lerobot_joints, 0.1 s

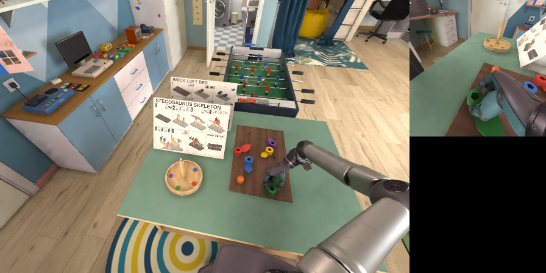R joints 36 82 54 71 -25 82 -81, 469 11 42, -49 -11 -87, -22 97 0, 22, tips 15 21 124, 16 72 125, 6 44 68, -10 40 60, -21 40 55. Torso joints 683. Base. Camera 6 170 812, 63 24 -74, 36 -93 0
{"j1.pos": 35.6, "j2.pos": 82.1, "j3.pos": 53.7, "j4.pos": 70.7, "j5.pos": -24.9, "j6.pos": 82.2, "j7.pos": -81.1, "grip.pos": 23, "thumb_x.pos": 15.0, "thumb_y.pos": 21.0, "thumb_z.pos": 124.2, "index_x.pos": 16.0, "index_y.pos": 71.7, "index_z.pos": 125.3, "middle_x.pos": 6.2, "middle_y.pos": 43.7, "middle_z.pos": 68.2, "ring_x.pos": -9.8, "ring_y.pos": 39.9, "ring_z.pos": 60.4, "little_x.pos": -21.2, "little_y.pos": 39.7, "little_z.pos": 54.6, "t1.pos": 683.1, "forward.pos": 0.0, "left.pos": 0.0, "turn_left.pos": 0.0}

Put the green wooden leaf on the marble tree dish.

{"j1.pos": 36.8, "j2.pos": 77.7, "j3.pos": 55.6, "j4.pos": 74.2, "j5.pos": -21.9, "j6.pos": 82.1, "j7.pos": -77.0, "grip.pos": 8, "thumb_x.pos": 17.2, "thumb_y.pos": 43.6, "thumb_z.pos": 118.2, "index_x.pos": 18.4, "index_y.pos": 49.0, "index_z.pos": 119.1, "middle_x.pos": 6.2, "middle_y.pos": 43.7, "middle_z.pos": 66.1, "ring_x.pos": -9.8, "ring_y.pos": 40.1, "ring_z.pos": 59.1, "little_x.pos": -21.0, "little_y.pos": 39.9, "little_z.pos": 53.3, "t1.pos": 683.2, "forward.pos": 0.0, "left.pos": 0.0, "turn_left.pos": 0.0}
